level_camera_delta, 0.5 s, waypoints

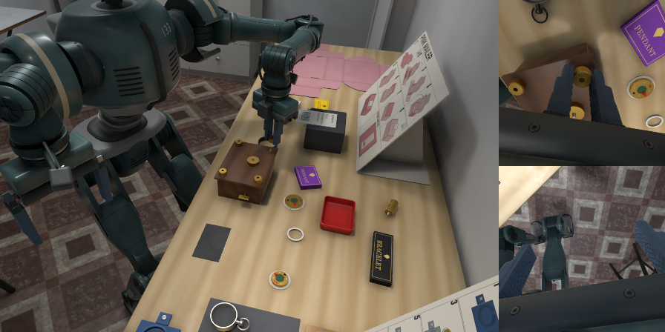R -272 427 397, 0 100 0, -64 0 -77, 110. L 69 539 774, 0 100 0, 70 0 -72, 19. Base. Camera 646, 1 63 77, 100 -2 0

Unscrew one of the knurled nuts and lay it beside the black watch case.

R500500500 L540523546500615500490 B500500500
